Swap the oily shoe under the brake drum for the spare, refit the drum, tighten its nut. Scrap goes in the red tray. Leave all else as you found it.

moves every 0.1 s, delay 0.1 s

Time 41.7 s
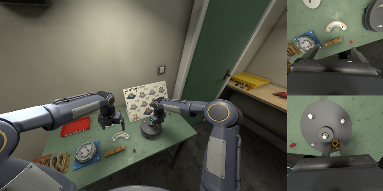C536 R526655363500600500582500558027e570562307 L456626337500600500600500493110e427539270

R510478493502500502500
R520480488504499503500
R530488483508499506500e532483467
R535497480510499507500
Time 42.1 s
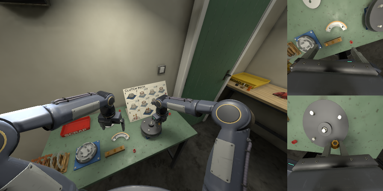C536 R530648361498600503581500558027e575558301 L456626337500600500600500493110e427539269

R538505478511499508500
R533512480511499509500
R525524485511499509500
R515534491511499508500
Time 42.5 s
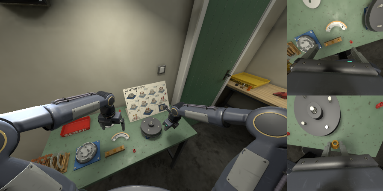C536 R544650353487597518580500559027e588552285 L456626337500600500600500493110e427539270

R507539496510499507500
R502540498509499507500
R500535498506499504500
R499528498503500502500
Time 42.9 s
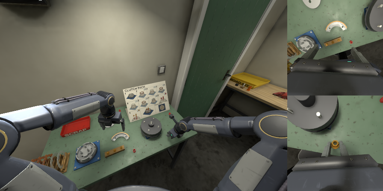C536 R549667351475591532579500561027e593557288 L456626337500600500600500493110e427539270

R499517499
R499508500500500500515
R500502500
hold
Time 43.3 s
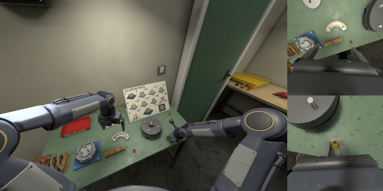C536 R548674350474591533579500561027e591558292 L456626337500600500600500493110e427539270

hold
hold
hold
hold
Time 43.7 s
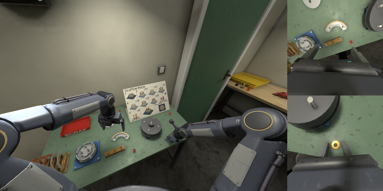C536 R548674351474591533579500561042e591558292 L456626337500600500600500493110e427539270

hold
R500486499501500500518
R500472499500500500500
R500458498498499498500
R500451498495498496500
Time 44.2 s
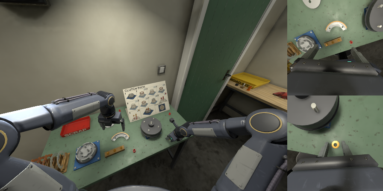C536 R548667350475591533579500561053e593555285 L456626337500600500600500493110e427539270

R499446499493497494500
R495448501491497493500
R483458507490496492500
R470468514490496492500e484506527
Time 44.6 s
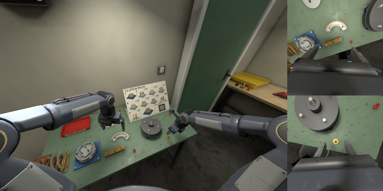C536 R548648351481595524577499564060e591550279 L456626337500600500600500493110e427539270

R459484520490496492500
R456495522491496492500
R453501523491496491500
R455504523492496491500
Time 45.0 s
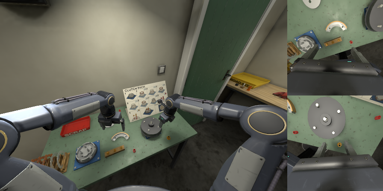C536 R533639358490599510573500568060e583554293 L456626337500600500600500493110e427539270

R462517519494497494500
R471531515497498496500
R485537508
R495532502500500500500
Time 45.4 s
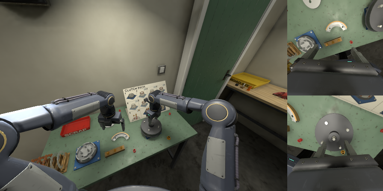C536 R518646366500600500570500571060e567564310 L456626337500600500600500493110e427539269

R501521499
R501510499
hold
hold
